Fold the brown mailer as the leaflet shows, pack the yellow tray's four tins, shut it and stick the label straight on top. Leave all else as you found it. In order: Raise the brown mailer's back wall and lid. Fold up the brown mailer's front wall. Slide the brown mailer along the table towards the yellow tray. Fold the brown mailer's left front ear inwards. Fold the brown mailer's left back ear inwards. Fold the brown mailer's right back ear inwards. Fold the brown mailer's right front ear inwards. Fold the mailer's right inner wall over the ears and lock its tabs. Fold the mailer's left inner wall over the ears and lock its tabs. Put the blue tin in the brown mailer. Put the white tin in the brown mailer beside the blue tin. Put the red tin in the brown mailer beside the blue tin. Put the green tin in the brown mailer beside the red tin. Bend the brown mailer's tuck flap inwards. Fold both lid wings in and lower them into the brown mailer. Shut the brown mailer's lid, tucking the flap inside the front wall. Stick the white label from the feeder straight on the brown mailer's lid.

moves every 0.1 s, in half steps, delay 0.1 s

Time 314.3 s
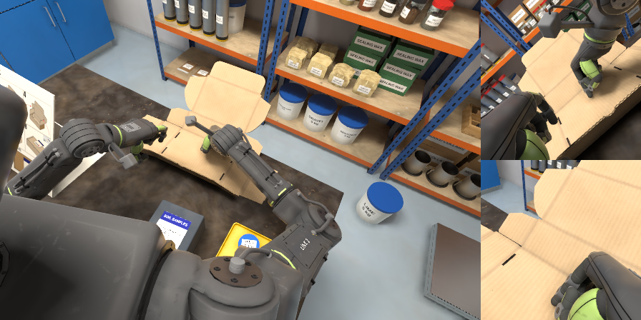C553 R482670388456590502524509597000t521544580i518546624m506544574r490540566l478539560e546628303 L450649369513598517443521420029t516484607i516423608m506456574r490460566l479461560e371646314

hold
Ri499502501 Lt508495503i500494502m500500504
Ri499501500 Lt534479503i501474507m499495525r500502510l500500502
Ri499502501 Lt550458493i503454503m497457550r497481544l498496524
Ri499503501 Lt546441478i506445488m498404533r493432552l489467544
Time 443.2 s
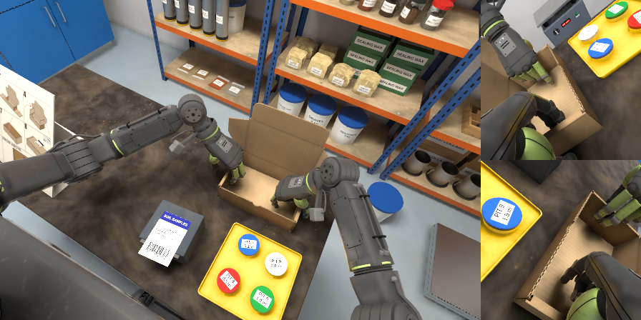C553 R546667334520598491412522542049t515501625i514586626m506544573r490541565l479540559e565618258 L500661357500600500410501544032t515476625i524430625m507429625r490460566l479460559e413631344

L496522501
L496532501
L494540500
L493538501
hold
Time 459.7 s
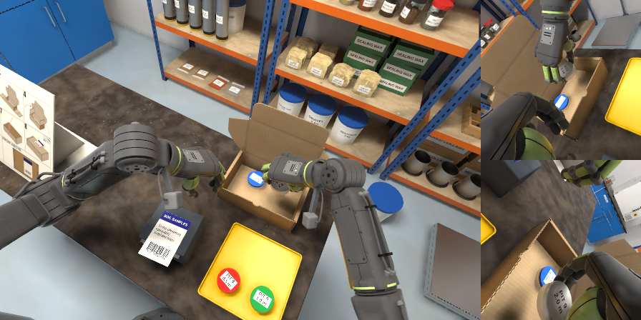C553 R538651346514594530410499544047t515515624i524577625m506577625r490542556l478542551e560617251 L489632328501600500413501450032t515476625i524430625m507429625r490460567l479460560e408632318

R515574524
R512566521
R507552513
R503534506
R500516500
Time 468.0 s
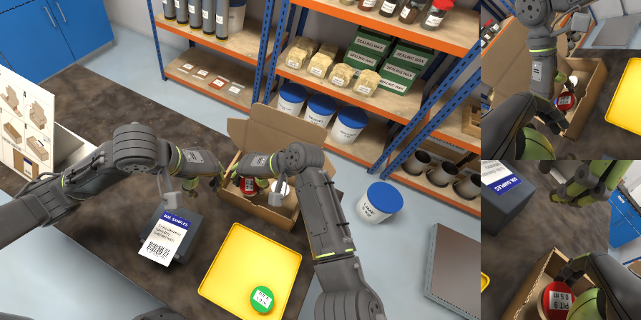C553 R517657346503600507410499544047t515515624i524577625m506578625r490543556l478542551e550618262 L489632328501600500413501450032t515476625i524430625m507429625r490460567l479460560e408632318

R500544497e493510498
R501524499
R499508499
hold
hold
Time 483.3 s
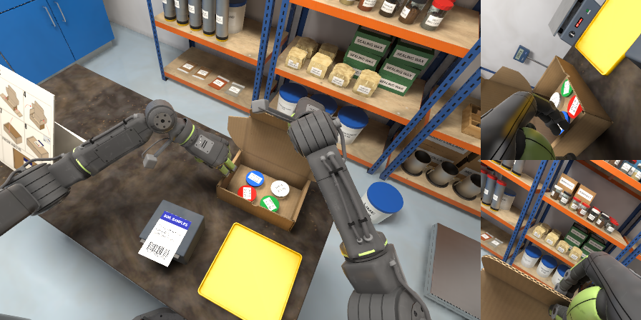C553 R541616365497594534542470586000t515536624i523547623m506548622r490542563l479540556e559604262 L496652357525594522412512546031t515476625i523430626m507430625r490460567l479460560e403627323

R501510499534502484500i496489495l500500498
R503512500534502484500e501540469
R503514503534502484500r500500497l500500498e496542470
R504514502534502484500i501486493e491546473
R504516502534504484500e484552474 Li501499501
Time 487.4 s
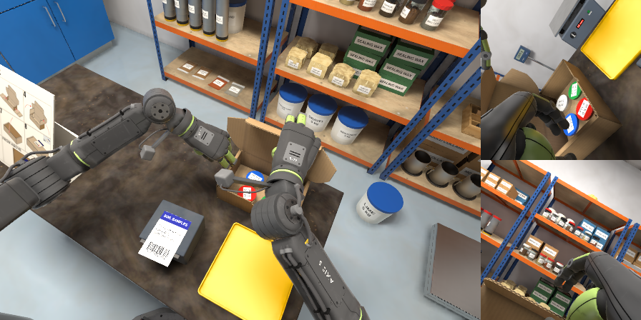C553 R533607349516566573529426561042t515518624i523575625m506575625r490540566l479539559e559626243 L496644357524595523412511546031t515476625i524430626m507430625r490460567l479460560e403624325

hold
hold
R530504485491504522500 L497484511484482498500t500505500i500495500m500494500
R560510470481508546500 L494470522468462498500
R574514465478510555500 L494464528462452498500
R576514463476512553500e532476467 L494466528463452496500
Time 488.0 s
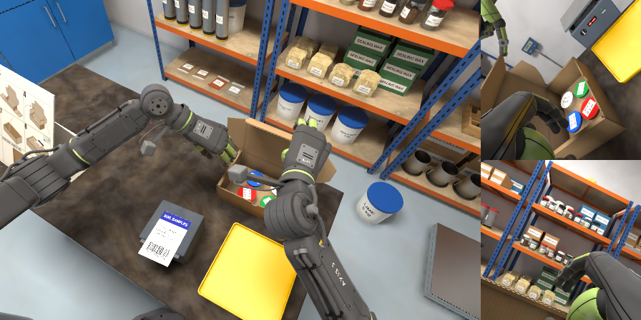C553 R539608346507573568542436564042t515518624i523575625m506575625r490540566l479539559e561625240 L495642359522597514407516533038t514479625i524427626m507426625r490460567l479460560e403623325

R576514463476512553500e532474470 L494466528463452496500
R573514463476512553500e528476471 L491466528462452498500
R571516465476510553500 L491468528463452499500
R573516466476510553500 L491466528465452498500
R569518470476512553500 L491468528463452496500
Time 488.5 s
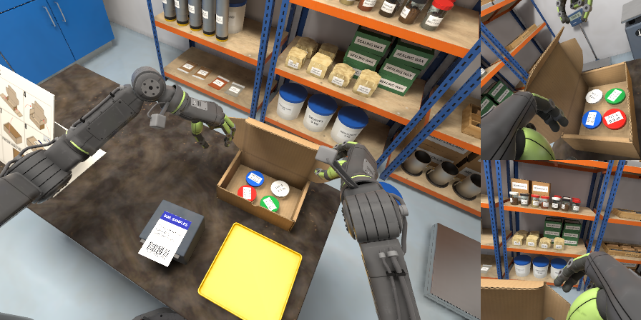C553 R558613336474582552571480567042t515518624i523575625m506575625r490540566l479539559e569619231 L493633366523597489404521482041t514481625i524425626m507424625r490460567l479460560e404620327

R561520480478510549500 L491468528463452496500
R544522500485506534500 L490468527462452498500
R526524519493504515500 L490468527462452498500
R512522538 L488468528462452498500
R505522545 L487468529463452496500
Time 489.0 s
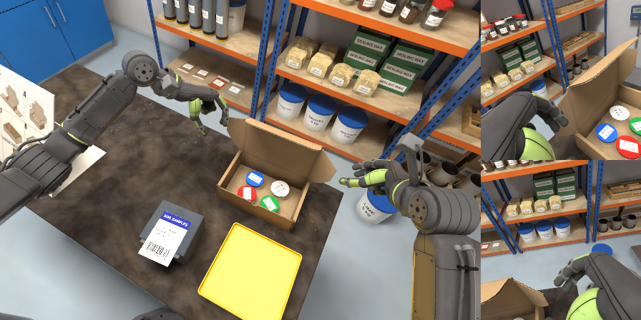C553 R571619333449575542576518562042t515518624i523575625m506575625r490540566l479539559e570616231 L492625373534589469423508437041t514481625i524425626m507424625r490460567l479460560e405618329

R499514531 L492474530463452496500
L499480528465454498500
R499498499 L508490526475466499500
L518500524486482500500
L528514529494492500500
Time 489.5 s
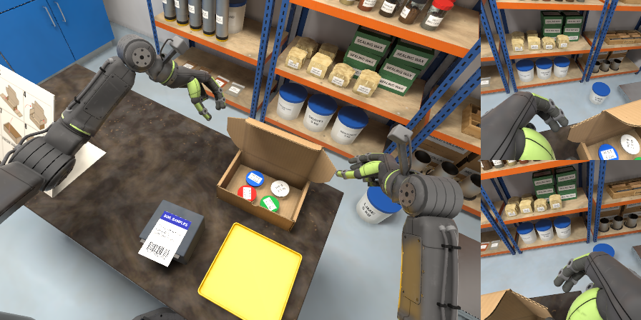C553 R572622340449575542577518562042t515518624i523575625m506575625r490540566l479539559e568617236 L493619382552576460455484412041t514481625i524425626m507424625r490460567l479460560e410613331

L532520530
L521514519
hold
L497498497
hold
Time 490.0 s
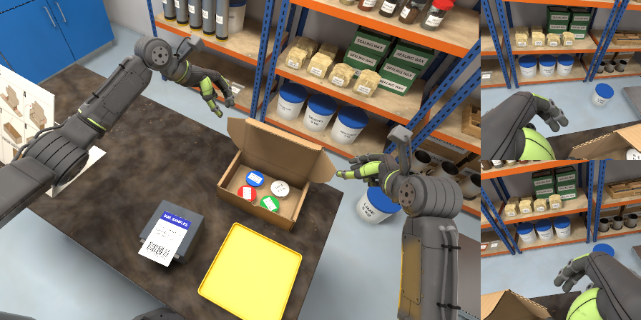C553 R572622340449575542577518562042t515518624i523575625m506575625r490540566l479539559e568617236 L498622387552575459457482412041t514481625i524425626m507424625r490460567l479460560e415611331

hold
hold
R497496500
L497498500
R497496500
hold
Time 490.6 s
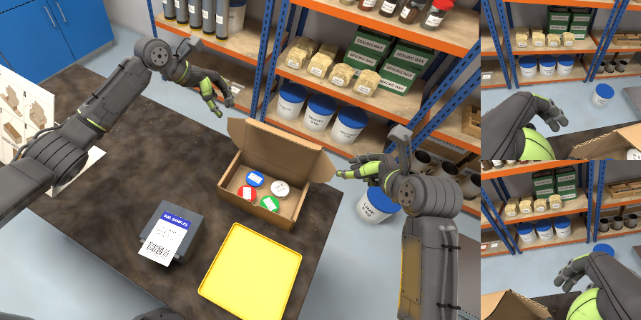C553 R572622340449575542577518562042t515518624i523575625m506575625r490540566l479539559e568617236 L498622387552575460457483412041t514481625i524425626m507424625r490460567l479460560e415611331

hold
hold
R489510505t500505500i500496500m500495500 L506510492t501493500i500506500m500505500
R481522512500498500500 L516522485500502500500
R477528514i500496500 L519528482t500493500i500506500
R480528514t500504500i500496500m501495500 L517528483500502500500t500495500i500506500m500505500
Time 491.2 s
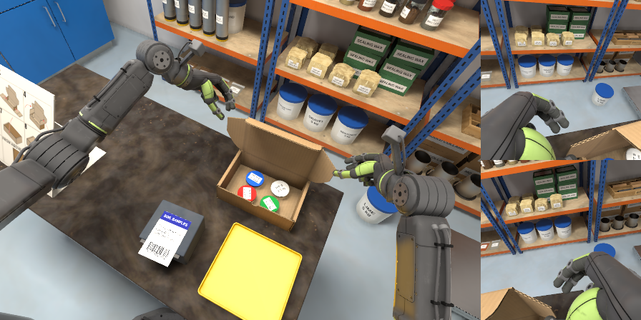C553 R570625342449575542576518562036t515521624i523572625m506572625r490540566l479539559e567618237 L500625386552575459456483412033t515477625i524429626m507428625r490460567l479460560e415613331

R478526515t500504500i500496500 L517528483500502500500t500495500i500506500m500505500
R479524512i500496500m500495500 L517524483t500495500i500506500m500505500
R487514507t500504500i500496500m500495500 L509514489t500495500i500506500m500505500
R493504501t500504500i500496500m500495500 Lt500496500i500506500m500505500
Rt500504500i500496500m500495500 L499496499t500495500i500506500m500505500
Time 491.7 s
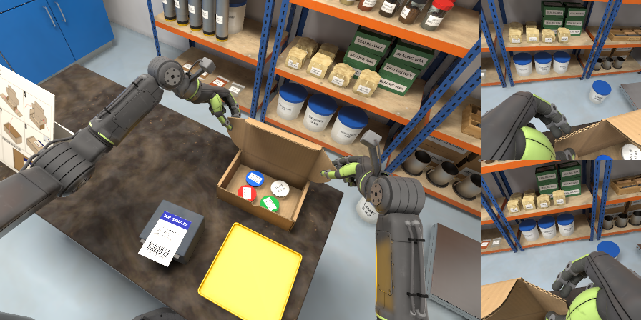C553 R566632345449575541576518562025t515526624i523567625m506565625r490540566l479539559e564621239 L504632382551575458455482412018t515469625i524438626m507435625r490460567l479460560e417616328

Rt500504500i500495500m500495500 Lt500495500i500507500m500505500
Rt500504500i500495500m500495500 Lt500495500i500507500m500505500
Rt500504500i500495500m500495500 Lt500495499i500507499m500505500
Rt500504500i500495500m500495500 Lt500495500m500505500
Rt500504500i500495500m500495500 Lt500499500i499502499m500505500
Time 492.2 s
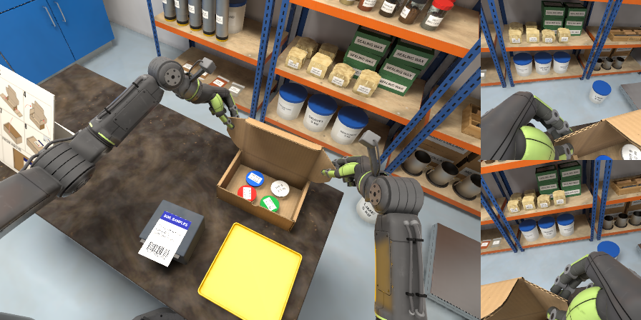C553 R566632345449575542576518562012t515532624i523560625m506558625r490540566l479539559e564621239 L504632382552575458455482412003t515463625i524447626m507442625r490460567l479460560e417616328

Rt500504500i500495500m500495500 Lm500505500
Rt499504500i500495500m500499500 Lt500493498i499504499m500502499r500500499
Rt499505500i500495500m500501500 Lt501484494i498507497m499504497r500500497l500500498
Rt500504499i500498499m500497499 L497498497500498500500t502476490i497511496m499507495
Rt501512496i499495498m499492497r500500498l500500498 L495498491500486500500t503475490i496512495m499509495r500500497l501500497
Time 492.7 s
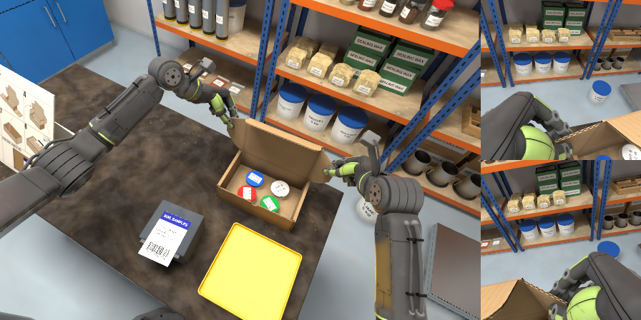C553 R566632345449575542576518562001t515537625i524553626m507554626r490540566l479539559e564621239 L504632382552575459455482412000t515461625i524448626m506446625r490460565l479460559e417616328

R499498499t502519491i497491495m499489494r500500497l501500497 L492498486500472500500t503477490m499510495r500500497
Rt503522490i497490495m499489494 L492498480500464500500r500500497l501500498
Ri497489495m499488494r500500497l501501497 L493498479500462500500r500500497l500500498
Rt503522491i498490496r500500497 L493498479500462500500r500500497l500500498
R497496497500502500500l500500498 L495498477500464500500
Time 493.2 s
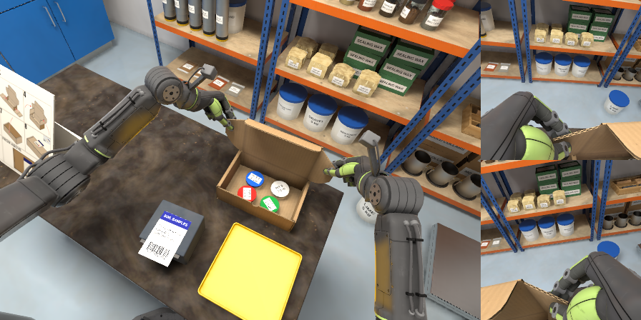C553 R566632345449575542576518562000t515539624i523551624m507552625r490540563l479539556e564621239 L503632379560575473478483404000t514460624i522449626m506446625r490460561l479460555e413623325

R490496496500514500500r500500497l500500498 L498500477499464499500t505478491r500499497l500499498
R483496491500528500500 L501500475499464499500
R476496490500534500500r500501497l500501498 L503498472499462501500
R473498490500536500500 L508500470499462501500m499512493r500499498l500499498
R469498491501536501500e483514511 L512500469499464499500e527506491
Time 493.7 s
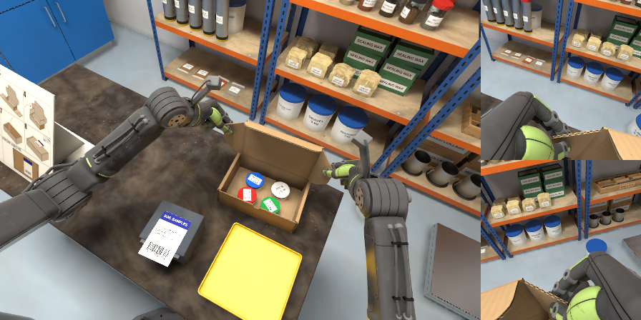C553 R564632344457576549586517548000t515539624i523552625m508552625r490540559l479540553e563624238 L503631375566575495512482402000t513459624i522449626m506445625r490459558l479459553e414629320

R463500494501536501500t503522491r500501498l500501499 L516500465499464499500e524496499
R459500498500534503500 L522500465500464500500m500512494r499498499e532488502
R455502502499532501500 L529502467500466500500e542486501
R447502509500524503500m497488494r499501499l500501499 L538504467499472499500t505479491i498514494m501510495e551488495
R446504513500516503500 L539506468497480500500i498514494m501507497
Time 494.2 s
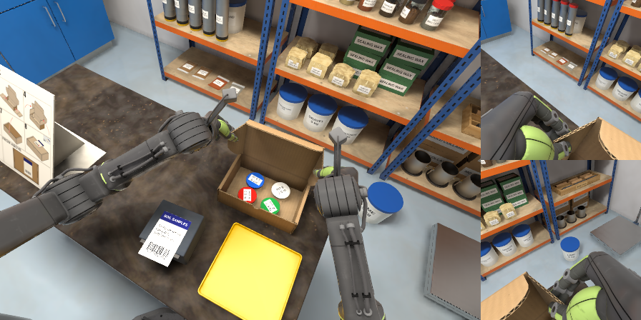C553 R558632342477576561597517516000t517538624i523553625m508552625r490542557l478541552e557628243 L506631368564574518545483412000t514460624i523447626m504447624r490458556l478458551e421628319

R454506513500506503500 L532504475
R466506511 Lt500477490m500509496
hold
hold
R463516494508490503500 L516514473504510493500
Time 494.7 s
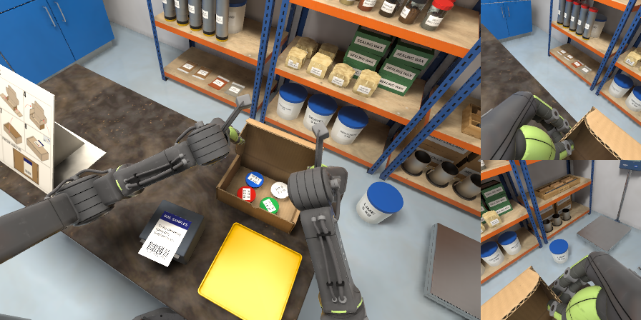C553 R555632343486576563599515504001t519540624i523558627m505554626r490542556l478542551e553629247 L509631366561575526556483419000t519459624i525442627m507446625r490457556l478458551e428628318

R454528481516492499500 L514524456513510490500
R450536473518492496500 L510534446516510488500
R452542473520490495500 L510540449516512488500
R459548478520488495500 L509544455517514489500
R467554479520488495500 L507548461517514489500
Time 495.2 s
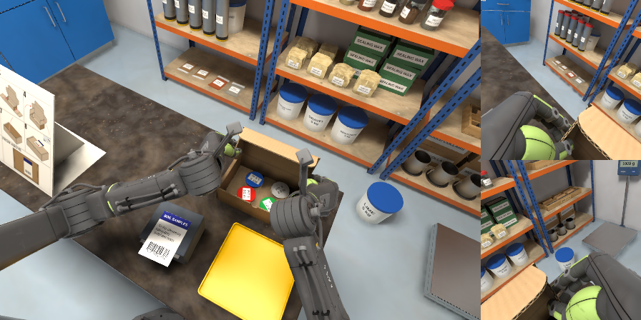C553 R550636336492566575600506505003t520541623i524562628m505555627r490542556l478542551e551638234 L506636358566565538556493417003t518459624i526439628m508443626r490457556l478458551e419637311

R472558482519486493500e496522429 L504552466517514489500e450528476
R481558483516486493500e500514431 L499554473516516490500
R490556484516484493500e502510432 L495554483513518493500
R496552484514484495500e503506439 L492550489513516496500
R496534490 L496534493
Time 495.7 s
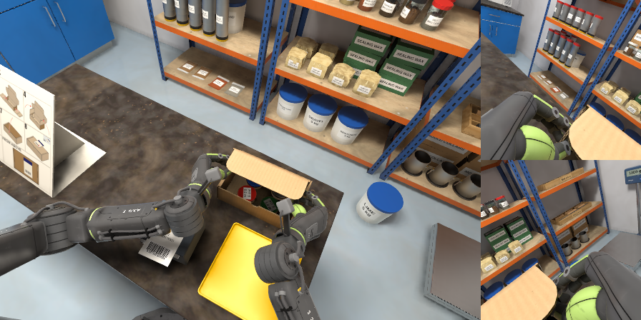C553 R548647330493552585599494511002t519540623i524561627m505554627r490542556l478542551e551642216 L502646353573550546551504414003t516459624i527439628m508443626r490457556l478458551e406643306

R494518497 L502518496
R494510503499494501500
hold
R491508503
Rt499516494i498487496m500490495 Lt503477490
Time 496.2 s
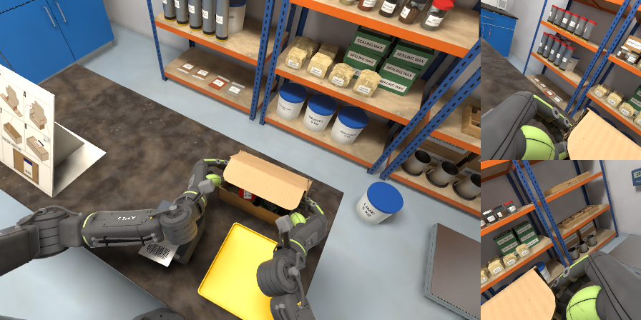C553 R548649329492549587599492513002t519540624i525560627m505554627r490542556l478542551e551642214 L502648352575548546550506413003t516460624i527439628m508443626r490457556l478458551e405644305

Rt500505499i499495499m500496499
R493506501t500499500i500501500m500501500
Rt500497500i499503500m500503500
Rt500496499i499504499m500506499
Rt497481500i499514498m500520499r500500503l501498502
Rt496470500i499526496m500524499r500499504l500499503
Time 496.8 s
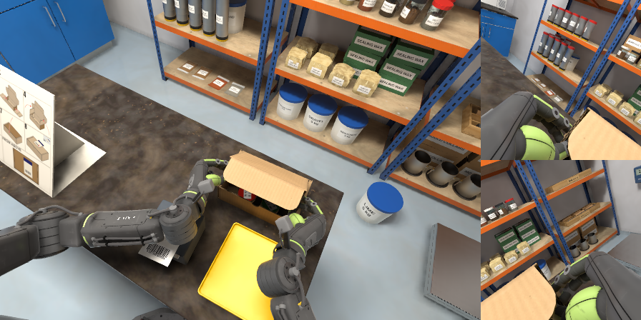C553 R547650329490550586599494515016t519533624i524567627m505561626r490542557l478542551e551642214 L502648352575548546550506413003t518460624i527440628m508444625r490457556l478458551e405644305

Rt496463501i498537495m501533500r500498507l500499504
Rt498466499i499534497m501534499r500499504l500499503 L501506499497506503500m498509495
Rt499479499i500518499r500501504l501497504
Ri501504501r500500502l501498503
Rr500500502l501499504
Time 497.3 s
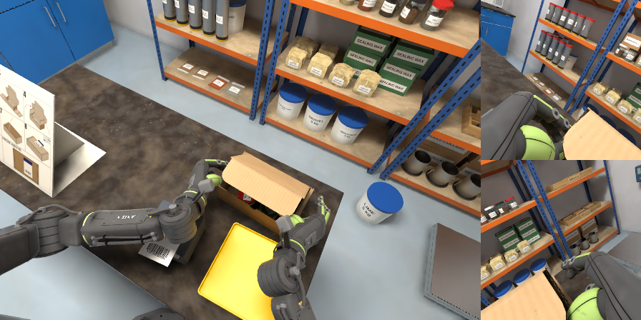C553 R547650329490550586599494515096t515490624i523607624m506603625r490541563l478539557e551642214 L502648352575549544548506412001t518459624i526441628m506446625r490457556l478458551e404643305

Rt500499500i500499500l501500502
Rr500500501 Lt501477490i495518493m499507497
Rr500499501l500501501
R500498497
R499496496
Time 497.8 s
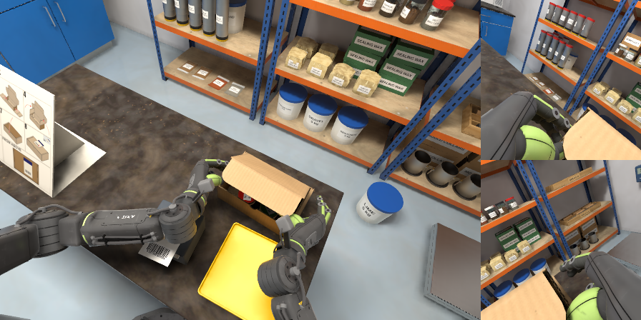C553 R547650329490550586599494515096t515489623i523604624m506605625r490540566l479539560e551642214 L502648352575549544548506412000t518459624i527441627m506446625r490457556l478458551e404643305

R499496496
hold
R500498497
R497496494
R493494481
R491492467 Lt500477490i494519493m500506498
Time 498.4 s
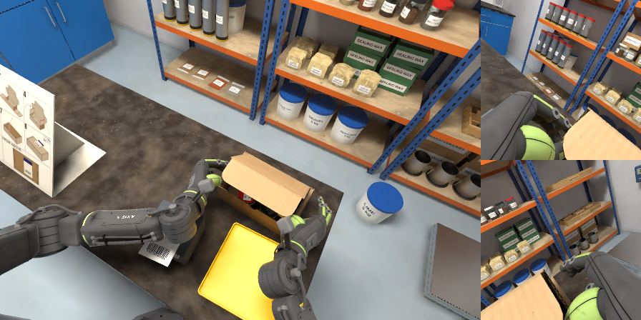C553 R547650329490550586599494515096t515489623i523604624m506605625r490540566l479539560e551642213 L502648352575549544548505412000t518459624i527441627m505446625r490457556l478458551e404643305

R494488456
R500482453e519482462
R517474457492492497500
R532466464483482494500
R536456474480476491500
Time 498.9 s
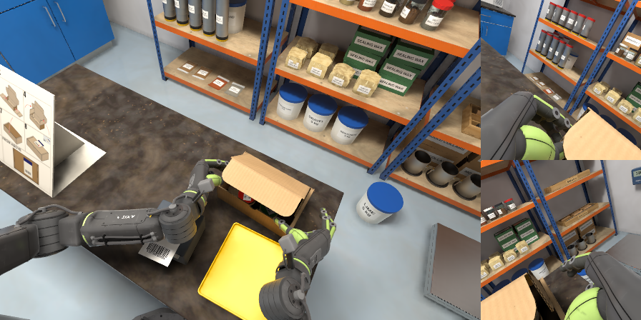C553 R549645317487554583598493520096t515489623i523604624m506605625r490540566l479539560e560633202 L502648352575549544548505412000t518459624i528441627m506446625r490457556l478458551e404643305

R527454485479472490500
R510450504475468488500
R494448522469464485500 Lt499476489i493520493m500505498
R479450536468462484500
R469452543469462485500
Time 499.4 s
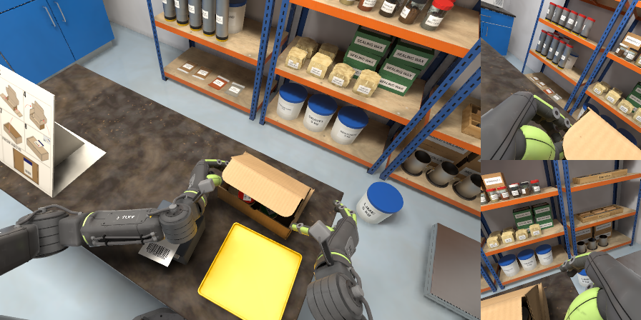C553 R552635316474571565589491545096t515489623i523604624m506605625r490540566l479539560e572618204 L502649352575549544548506412000t518459624i528441628m506446625r490457556l478458551e404643306

R464454546468462487500
R462454547468462487500
R462460544469462485500
R462468542469462485500
R462480542468462484500
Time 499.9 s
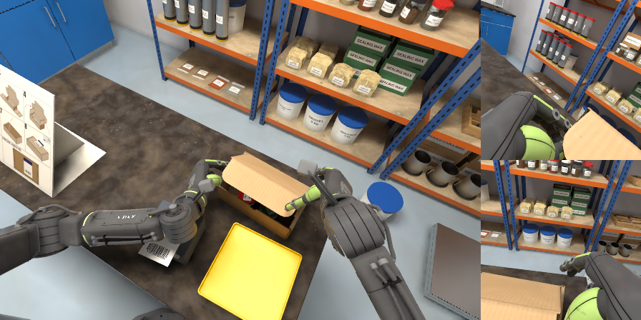C553 R543624328468591527564500577096t515489623i523604624m506605625r490540566l479539560e573608234 L502649352575549544548505412000t518459624i528441628m506446625r490457556l478458551e404643305

R459492542469462485500 Li492521492m500504499
R455504540469462485500
R454512539469462485500
R454518539471462484500 Lt498476489i498518493m500504498
R455522537471462484500
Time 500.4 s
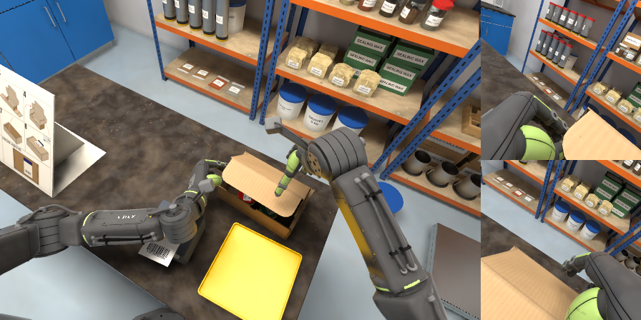C553 R533624337478597489534519592096t515489623i523604624m506605625r490540566l479539560e564600258 L503648352575549544548506412000t518459624i521443627m506446626r490457556l478458551e404643305

R455524534469462485500
R458522532472466485500
R474514519483478491500
hold
R500498497 Lt496476489
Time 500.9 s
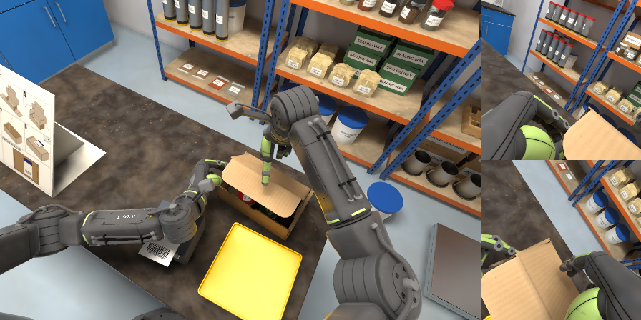C553 R524629344495593463511537592096t515489623i523604624m506605625r490540566l479539560e553595271 L502649352575549544548505412000t519459624i525443627m506446625r490457556l478458551e404643305

hold
R500500497501502499500 Lt496482492i497513495m500503499
R497514494501508499500 Lt498494498i499505499m500501500
R497528491503514500500 L499502499t500501500i500499500m500499500
R499534487504518499500 Lt500503500i499497500m500497500
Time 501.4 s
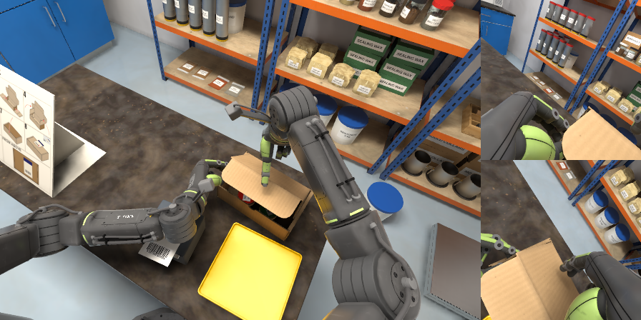C553 R524632344494593464514536592096t515489623i523604624m506605625r490540566l479539560e553597270 L502649352575549544548505412001t519459624i525442628m507446625r490457556l478458551e404643305

R499530487504518499500e510516485 L497500500t499505500i500494500m500494500
R500518492503512500500 Lt497517500i500484498m500485500r500500503l501502502
Lt497516500i499486498r500501504l501502505
L496496498t497511500i499493498r500502507l500501504
R497500497t500501500 Lt498503500i499500499r500501504l500501503
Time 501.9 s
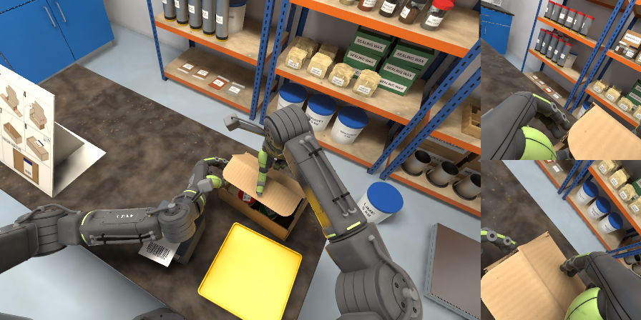C553 R524637342490594467524534591096t515488623i523605624m506605625r490540566l479539560e555599268 L502649352575550543547505412027t517473624i525429626m507433625r490458558l479460553e403643306

Li500503500r500499503l500500502
L496496496r500500502
L485494487r500500502l500500502
Ri501499500 L474492475
Ri501498500 L467492468r500500502l500500502
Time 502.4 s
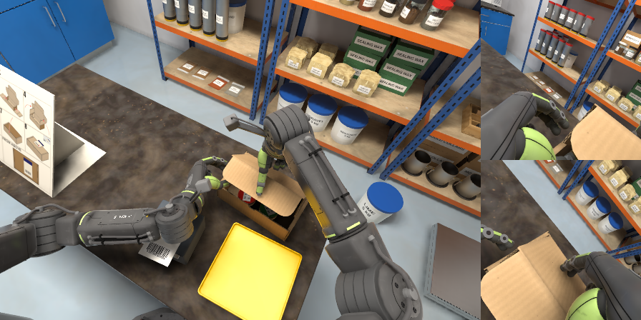C553 R524637342490594467524534591096t515488623i523605624m506605625r490540566l479539560e555599268 L500649351575550543547505412031t516476624i524430626m507430625r490459564l478460557e402643305

Rt500502501i501497501 L470492468
Ri500494502 L482494481r500501501l501500501
Ri500491503 Lr500501501
Rt501502500 L499500499
Ri500491502
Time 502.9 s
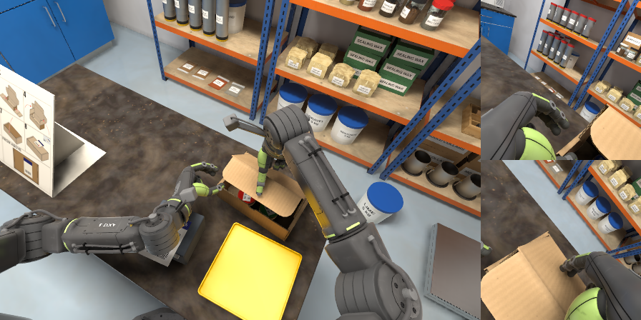C553 R524637342491594468524534591096t515489623i524603625m506605625r490540566l479539560e555599268 L495647345575550543547505412031t516476624i524430626m507430625r490460566l479461559e397645303

Ri500491502
Ri500491502
Rt500503500i500492502
Ri499492502
Rt500504501
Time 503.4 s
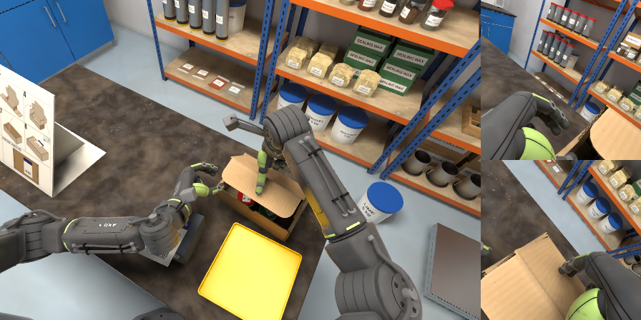C553 R524637342491594468524534591096t516489623i524599626m506605625r490540566l479539560e555599268 L495647345575550543547505412031t516476624i524430626m507430625r490460566l479461559e397645303

Rt500504501i499493501
hold
Ri499494501
hold
hold
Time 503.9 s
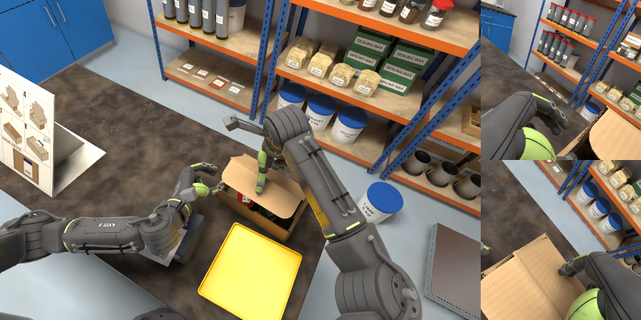C553 R524637342491594468524534591095t516491623i523597627m506605625r490540566l479539560e555599268 L495648345575550543547505412031t516476624i524430626m507430625r490460566l479461559e397645303

hold
Rt500502500
Ri500495501
hold
hold
